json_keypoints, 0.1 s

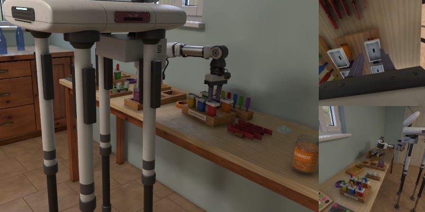R 571 -99 993, -1 1 -100, -99 10 1, 41. Base. Camera -589 -966 1407, 65 70 -31, 74 -67 4
{"arm": {"points": [572.2, -100.8, 1113.3, 601.3, -102.6, 993.0, 540.8, -96.3, 993.6]}, "base": [0.0, 0.0, 0.000]}

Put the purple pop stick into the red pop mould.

{"arm": {"points": [612.9, -112.1, 1137.3, 634.8, -112.7, 1017.1, 588.6, -109.1, 1017.6]}, "base": [-0.1, 0.2, 0.000]}
